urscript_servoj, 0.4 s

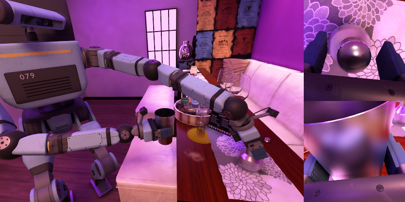R joints 51 -14 -73 57 -160 -1 -155, 615 353 865, 40 91 0, 91 -40 0, 75. L joints 81 23 -103 22 79 -55 -130, 890 529 834, 36 34 -87, 68 -73 0, 74. Torso joints 222. Camera 1031 -8 1207, -76 54 -37, 60 80 -6
servoj([0.8926, -0.2468, -1.2795, 0.9898, -2.7897, -0.0240, -2.7127]) # right
rq_move(51) # right
servoj([1.4168, 0.4081, -1.7918, 0.3764, 1.3741, -0.9654, -2.2635]) # left
rq_move(53) # left
set_torso([0.222])

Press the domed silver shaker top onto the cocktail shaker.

servoj([0.8924, -0.2460, -1.2787, 0.9914, -2.7898, -0.0238, -2.7128]) # right
rq_move(78) # right
servoj([1.4178, 0.4083, -1.7911, 0.3775, 1.3726, -0.9670, -2.2631]) # left
rq_move(238) # left
